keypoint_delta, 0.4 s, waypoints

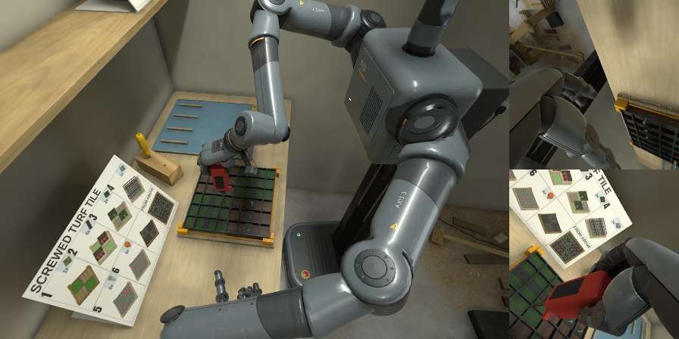R -105 580 477, 2 96 27, -100 1 2, 35, tips 16 21 123, 26 73 125, 6 73 124, -14 43 57. L -48 690 192, -1 24 97, -77 -63 14, 94, tips 17 8 123, 29 -101 125, 6 -103 125, -13 -40 67. Base. Camera 1726, 0 77 63, 100 0 0

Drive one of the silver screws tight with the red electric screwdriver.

R558508450501501486534500507t507548478i498472491m500474489r500500500 L500500500497497501504502500t500500500i500500500m500500500r500500500 B500500500
